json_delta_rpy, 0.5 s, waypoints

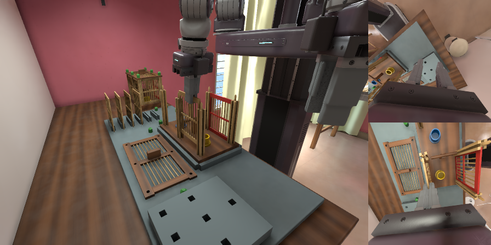R 401 40 994, -1 -13 -99, -100 0 1, 3. L 367 340 1045, 1 0 -100, 71 71 0, 34. Base. Camera 650 434 1137, -45 -79 -43, -86 51 -3

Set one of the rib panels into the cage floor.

{"right": {"position": {"x": 0.2, "y": -0.2, "z": -27.5}, "rotation": {"roll": 0.6, "pitch": -0.6, "yaw": 0.1}, "grip": 0.00}, "left": {"position": {"x": -0.1, "y": 0.4, "z": -0.1}}, "base": {"forward": 0.8, "left": -0.7, "turn_left": 0.0}}
